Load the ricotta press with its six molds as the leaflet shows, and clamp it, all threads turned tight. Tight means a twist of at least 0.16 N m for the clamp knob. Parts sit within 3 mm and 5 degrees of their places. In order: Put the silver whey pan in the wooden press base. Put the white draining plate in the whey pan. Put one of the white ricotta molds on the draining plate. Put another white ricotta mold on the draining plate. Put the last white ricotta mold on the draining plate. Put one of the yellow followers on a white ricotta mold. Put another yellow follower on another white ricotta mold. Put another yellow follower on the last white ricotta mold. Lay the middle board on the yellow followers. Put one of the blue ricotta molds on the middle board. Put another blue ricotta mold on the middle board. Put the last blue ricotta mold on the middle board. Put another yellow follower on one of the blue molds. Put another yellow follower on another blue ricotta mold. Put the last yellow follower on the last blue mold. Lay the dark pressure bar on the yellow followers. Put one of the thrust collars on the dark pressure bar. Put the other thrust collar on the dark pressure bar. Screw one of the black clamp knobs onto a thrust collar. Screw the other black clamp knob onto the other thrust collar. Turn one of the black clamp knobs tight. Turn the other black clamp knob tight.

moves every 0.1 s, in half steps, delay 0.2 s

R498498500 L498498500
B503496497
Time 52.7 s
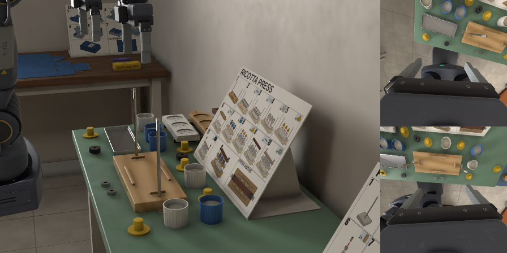C519 R466572592500600500545500411110e402523548 L426573665500600500545500411110e350521685

B511487489
B520475479
L505502495 B528465470
B533459466
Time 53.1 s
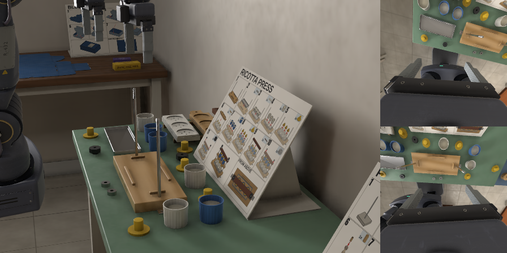C519 R469572588500600500543499410110e404523546 L430573662500600500543500410110e354521684

B535457464
B531461467
B525468473
B518478481
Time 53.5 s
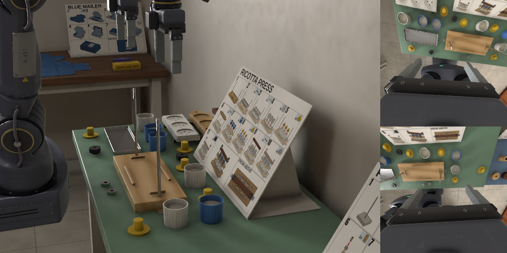C519 R488573565500600500533500406110e417523531 L457574643499600500533500406110e381521674

B507491492
hold
hold
hold
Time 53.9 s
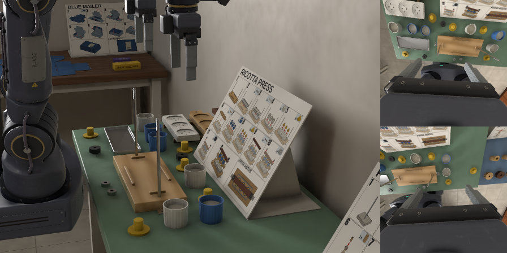C519 R494572555500600500529500404110e423523522 L467574634500600500529500404110e395521666

hold
hold
hold
hold
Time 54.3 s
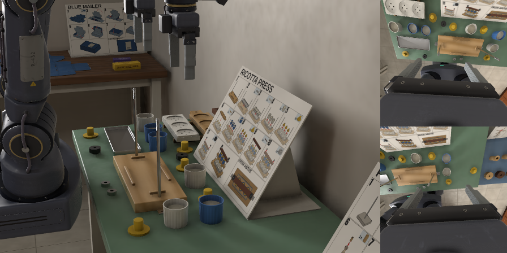C519 R494572555500600500529500404110e423523522 L466574634500600500529500404110e395521666

R507510494 L493512512500502500500
R517524487 L488528524500506500500
R531540477 L481544538500514500500
R543550468 L475554548500526500500
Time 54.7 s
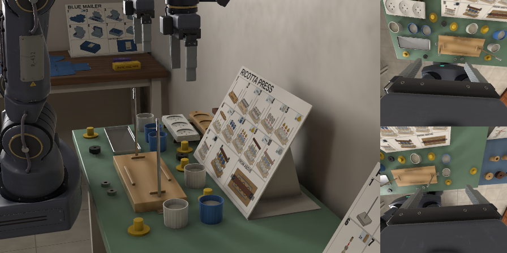C519 R495574554500600500529500404110e424523522 L466575636500600500528500404110e394521667

R545558466 L475550546500534500500
R543558468 L477544541500536500487
R529548478 L481540538500538500500
R515536488 L481540538500540500500
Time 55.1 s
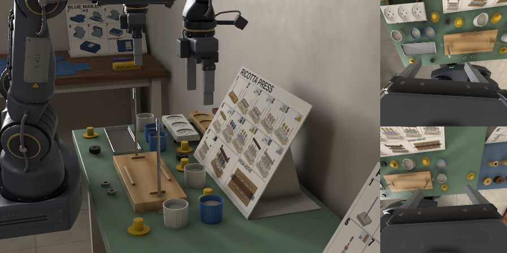C519 R504586548500600500529500404110e430524523 L461586645500600500508500400110e388522670

R503518495 L480540536500538498500
L480540536500538498500
L481538538500538500500
L481540538502538500500
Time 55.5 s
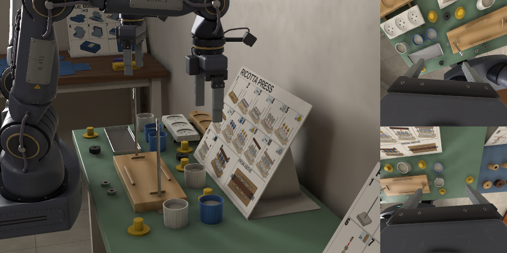C519 R508592545500600500529500404110e433525523 L457596653500600500479500402097e383522672

L480540536502540500500
L480538536500540500500
L481540538500538500500
L481542538500538500500
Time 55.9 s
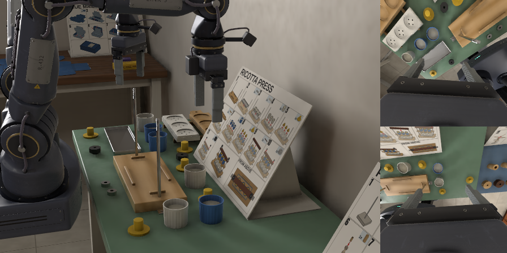C519 R508592545500600500529500404110e433525522 L454604661500600500451500413097e380522673

L480540536500538500500
L480538536500540500500
L480540536500540500500
L480542536502538500500
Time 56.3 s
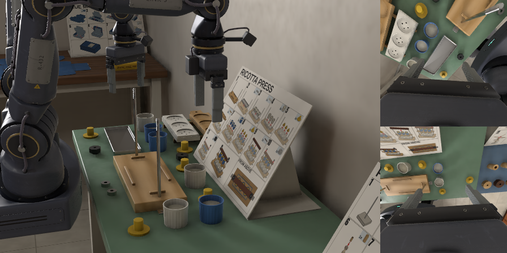C519 R508592545500600500529500404110e433525522 L450614669500600500428500430097e379523674

L481542538501538498500
L480542536500538498500
L477552541500536500500
L478558545500530500500
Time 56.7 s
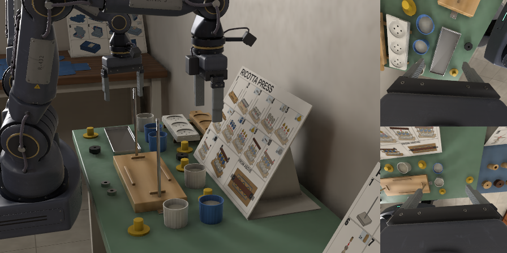C519 R508592545500600500529500404110e433525522 L446623677500600500411500454097e379523675

L482550536500520500500
L487536522502510500500
L492520510
hold
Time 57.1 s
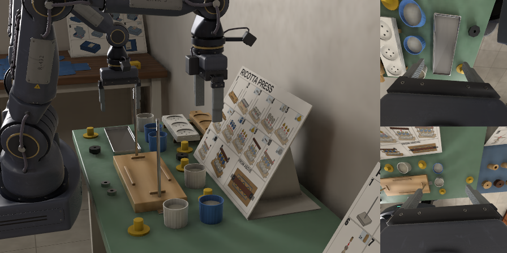C519 R508592545500600500529500404110e433525522 L442634686500600499404500472097e384524677

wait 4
R498498499
hold
hold
L498512499
L498528499
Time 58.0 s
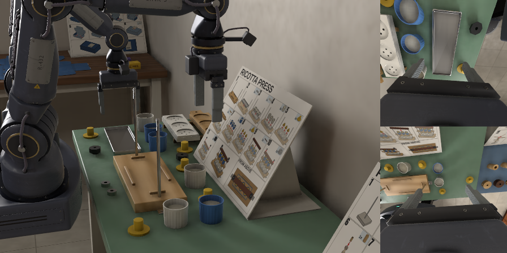C519 R508592545500600500529500404110e433525522 L442636686500600500404500473097e385524677

R498498500 L498550500
L500566498
L500570498
L498562499
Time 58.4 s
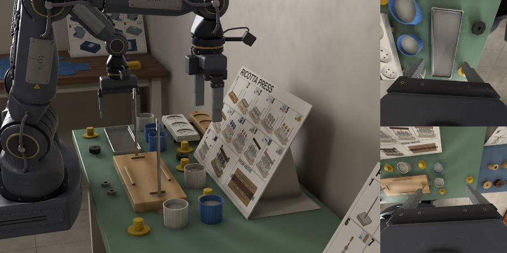C519 R508592545500600500529500404110e433525522 L442642686500600500404500473097e390525679

L498548499
L498532499
L498516500
hold
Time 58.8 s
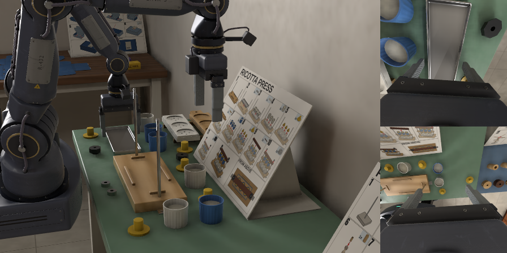C519 R508592545500600500529500404110e433525522 L442656686500600500404500473097e402529683

hold
L498498500500500500475
hold
hold
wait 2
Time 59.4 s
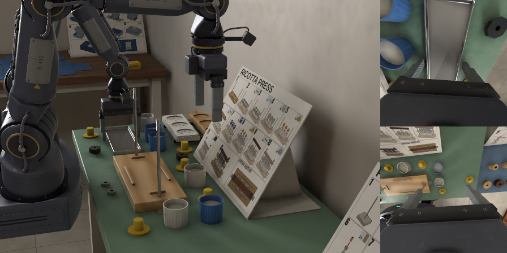C519 R508592545500600500529500404110e433525522 L442658686500600500404500473097e404530683

hold
hold
hold
L498480499
L498458499
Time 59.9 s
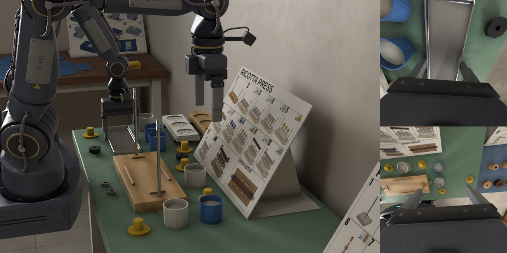C519 R508592545500600500529500404110e433525522 L442658686500600500404500473083e404530683

L498434499
L498418499
L495400497
L493392496
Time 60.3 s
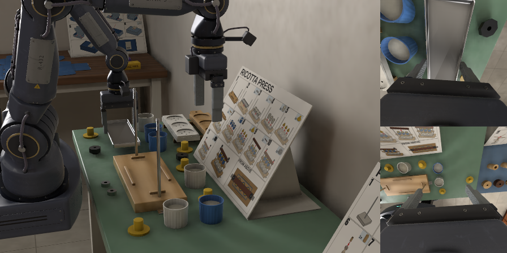C519 R508592545500600500529500404110e433525522 L442650686500600500404500473083e397527681

L492390494
L491392490
L488390485
L486394477
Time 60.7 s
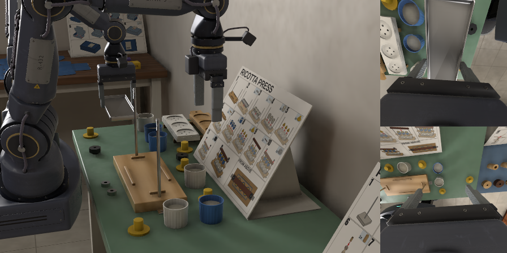C519 R508592545500600500529500404110e433525522 L441628685500600500404500473083e378523675

L483400465
L478410456
L477430444
L479452433500498500500
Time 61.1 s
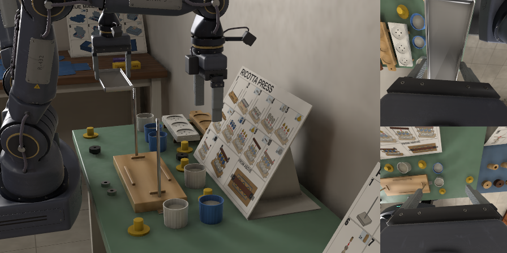C519 R508592545500600500529500404110e433525522 L438605680500600500404500473083e363524671

L479478417
L480498406
L482520399
L488536398
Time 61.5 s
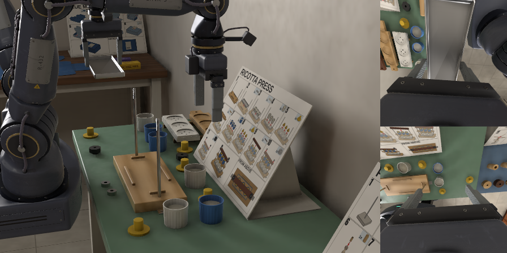C519 R508592545500600500529500404110e433525523 L433594666500600501404501472083e355526670

L492546399
L495552400
L500558403
L505564406
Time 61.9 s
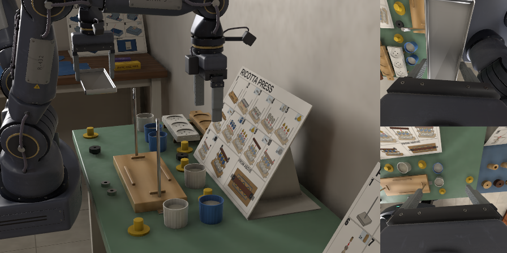C519 R508592545500600500529500404110e433525522 L431601645500600501404500472083e360525673

L508566409
L512568412
L519570414
L527572419498498499500
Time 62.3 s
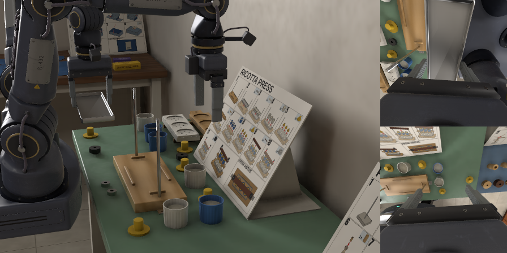C519 R508592545500600500529500404110e433525523 L431614625500600501404500472083e380522673

L537570428
L549568442e607524435
L562564459498500500500e593530443
L573554479
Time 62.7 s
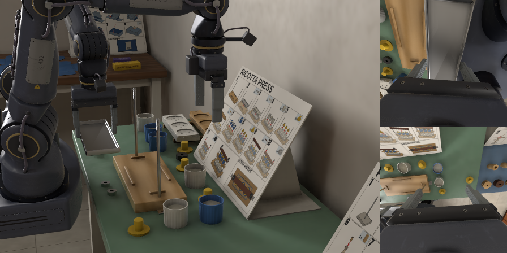C519 R508592545500600500529500404110e433525523 L437629608500600501404500471083e407524663

L581544500
L582536512
R496498501 L566524516
L545516513
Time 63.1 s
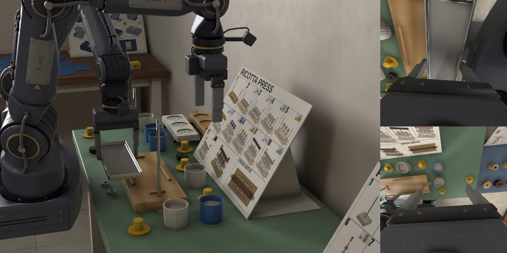C519 R508592545500600500529500404110e433525522 L453641602499600500404499471083e425531654

L523506509
hold
hold
hold
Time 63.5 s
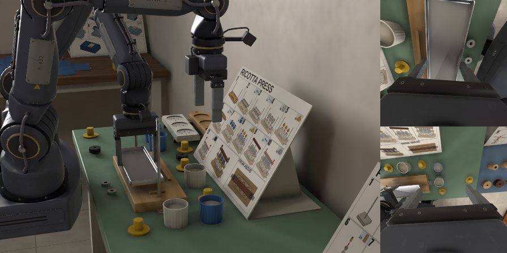C519 R508592545500600500529500404110e433525522 L463645605500600500404500471083e431535654

hold
hold
L496500501
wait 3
L510504506
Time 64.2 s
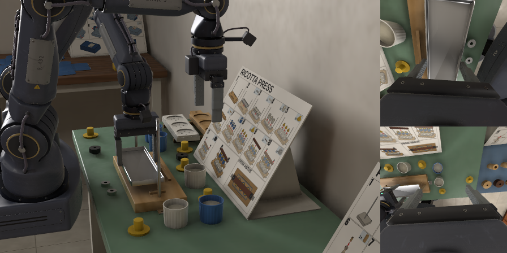C519 R508592545500600500529500404110e433525522 L463645605500600500404500471083e431535654

L521512509502500500500
L523516509
L518514506
L509516504
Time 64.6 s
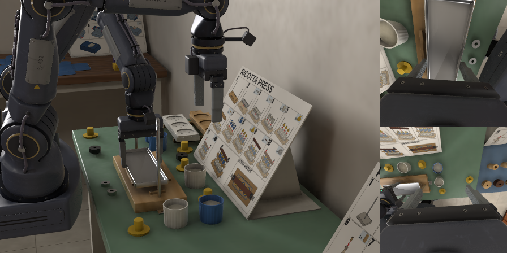C519 R508592545500600500529500404110e433525522 L466648606500600501404500471083e433536654

L503516503
L499510502
L496502501500500498500
hold
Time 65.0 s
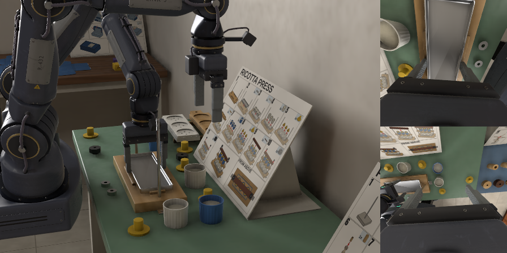C519 R508592545500600500529500404110e433525522 L469651607500600501404500471083e436538653

L498498500502500500500
hold
hold
L499500502500500500517
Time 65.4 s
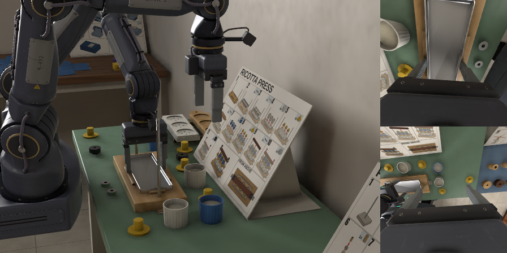C519 R508592545500600500529500404110e433525522 L468651607500600501404501471083e436538653

hold
hold
hold
hold
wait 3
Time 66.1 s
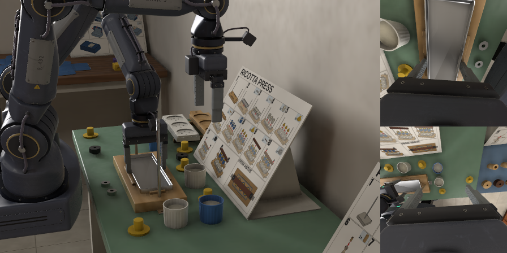C519 R508592545500600500529500404110e433525522 L468651607500600500404500471083e436539653

hold
hold
L498496500
L502484501
L509470504
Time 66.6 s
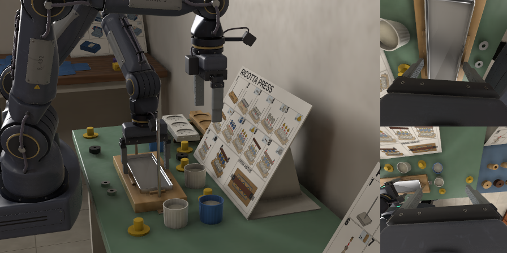C519 R508592545500600500529500404110e433525522 L468651607500600501404500471100e436539653

L528458511
L546448519
L560438526
L569428536
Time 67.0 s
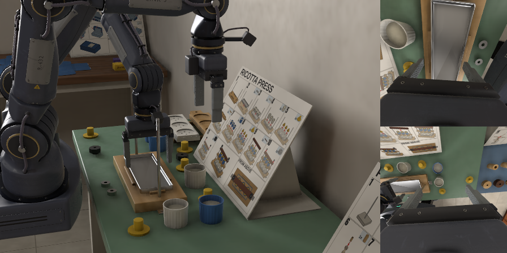C519 R508592545500600500529500404110e433525522 L472646608500600501404501471100e434537655

L568426549
L563432558500500498487
L555440570
L546446581
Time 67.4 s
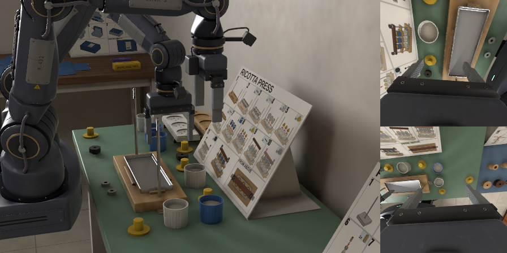C519 R508592545500600500529500404110e433525522 L486631615500600501404500471100e433537661

L537452594500502500500
L528462600
L519468607
L511474607
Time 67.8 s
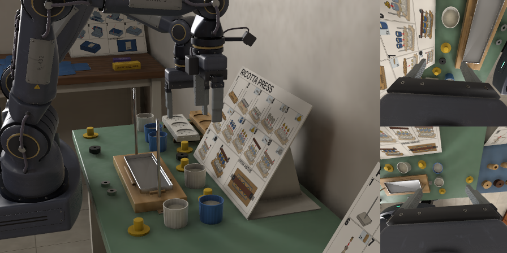C519 R508592545500600500529500404110e433525522 L497620632501600500404501472087e430537668

L506478610
L500482612
L494486607
L489490610
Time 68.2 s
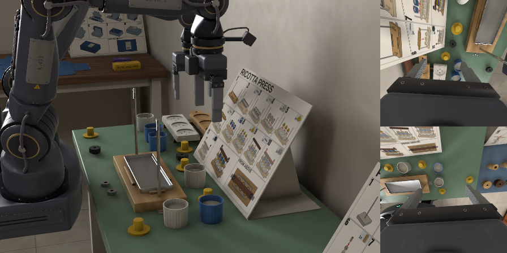C519 R508592545500600500529500404110e433525522 L500614656501600500404501472087e426537676

L483498612500502500500
L478506609
L472516600
L468530591
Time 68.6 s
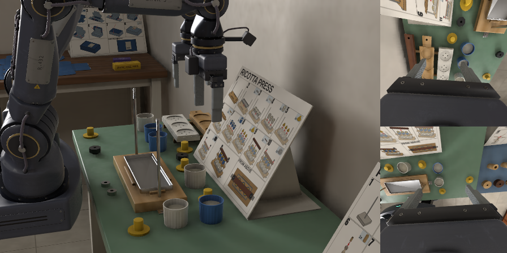C519 R508592545500600500529500404110e433525522 L498612679500600500404500473087e421538684

L467546566
L469560547
L475574529
L481582515
